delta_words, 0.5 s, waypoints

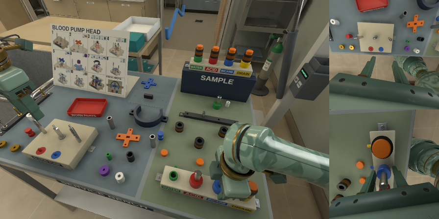R 154 460 161, 0 100 1, -6 1 -100, 45. L -336 283 278, 0 100 0, 91 0 -43, 47. Base. Head 5 45. Camera 1366, 0 71 71, 100 0 0

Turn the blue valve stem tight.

R down 1 ccw 16 close 21 L right 0 B500500500
